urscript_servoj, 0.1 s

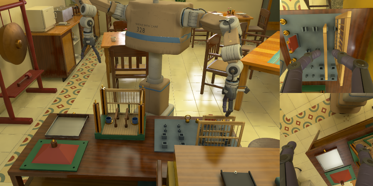R joints 126 41 -128 119 -66 17 73, 345 -302 329, 0 -1 -100, 0 100 -1, 126, tips 0 -74 146, 0 74 147. L joints 96 57 -125 55 -67 20 -62, 387 587 213, 0 0 -100, 89 46 0, 22, tips 0 20 146, 0 -19 147. Torso joints 736. Base. Camera 1468 714 854, -77 -44 -47, -50 87 -1
servoj([2.1942, 0.7142, -2.2366, 2.0813, -1.1559, 0.2905, 1.2713]) # right
rq_move(0) # right
set_thumb([0.000, -0.074, 0.146]) # right
set_index([0.000, 0.074, 0.147]) # right
servoj([1.6752, 0.9942, -2.1781, 0.9536, -1.1616, 0.3424, -1.0807]) # left
rq_move(210) # left
set_thumb([0.000, 0.020, 0.146]) # left
set_index([0.000, -0.019, 0.147]) # left
set_torso([0.736])
set_base([0.000, 0.000, 0.0000])

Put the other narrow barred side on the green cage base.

servoj([2.1935, 0.7143, -2.2373, 2.0801, -1.1558, 0.2903, 1.2700]) # right
servoj([1.6720, 0.9930, -2.1862, 0.9404, -1.1562, 0.3483, -1.0994]) # left
